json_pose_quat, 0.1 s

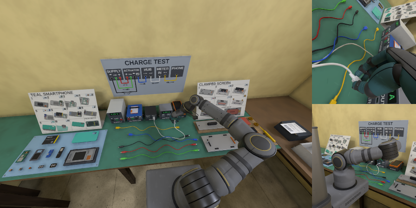R 445 -26 94, 0 0 -100, 12 99 0, 7, tips 14 30 104, 20 49 106, 5 48 105. Base. Head -6 44. Camera 21 150 690, 72 -7 -70, -10 -99 0
{"arm": {"position": [0.445, -0.026, 0.094], "rotation": [0.000, -0.061, -0.998, 0.001], "gripper": 0.007, "thumb": [0.014, 0.030, 0.104], "index": [0.020, 0.049, 0.106], "middle": [0.005, 0.048, 0.105]}, "base": [0.000, 0.000, 0.000], "head": [-0.101, 0.769]}

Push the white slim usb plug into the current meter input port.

{"arm": {"position": [0.458, 0.026, 0.084], "rotation": [0.000, -0.017, -1.000, 0.002], "gripper": 0.000, "thumb": [0.016, 0.053, 0.093], "index": [0.018, 0.039, 0.103], "middle": [0.005, 0.037, 0.100]}}
